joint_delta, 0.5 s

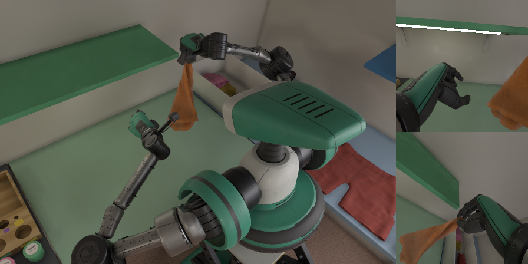R joints 116 27 -65 108 51 -115 64, 504 -76 443, 33 -22 -92, 93 -10 36, 0, tips 15 40 124, 21 55 125, 4 55 125, -12 50 122, -28 52 109. L joints 50 63 -42 142 20 -62 105, 496 95 255, 47 -60 -65, -88 -34 -33, 27, tips 15 -18 124, 15 -76 125, 7 -44 74, -10 -41 66, -22 -39 59. Torso joints 213. Base. Camera -160 515 1015, 48 -50 -72, -65 -76 9

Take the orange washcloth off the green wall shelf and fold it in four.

R599502387428606499544499t501506498i499496499m500500500r500500500l500500500 L415340404500247397638501t500501500i500499500m500500500r500500500l500499499 T499 B500500500
